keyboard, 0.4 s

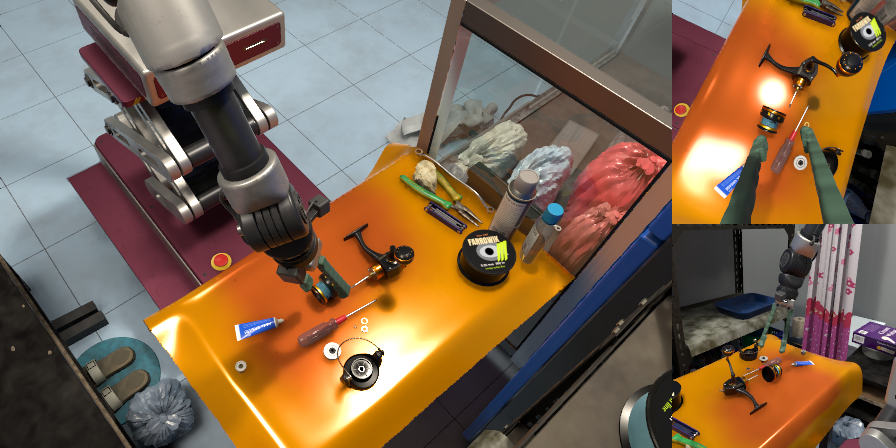R 14 806 442, 27 95 15, 93 -22 -29, 50. Camera 909, 3 82 58, 100 -4 0

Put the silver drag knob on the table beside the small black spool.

> d3 r7 s10 k11 q12 j2
